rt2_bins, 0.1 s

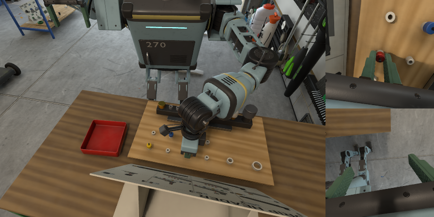R 253 -350 324, 0 0 -100, 0 -100 0, 110. L 605 102 36, 1 0 -100, -99 14 -1, 17. Base. Camera 942 42 629, -67 -5 -74, -7 100 -1

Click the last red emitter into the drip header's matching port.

0 128 128 128 128 128 128 0 128 128 133 128 128 128 255 128 128 128
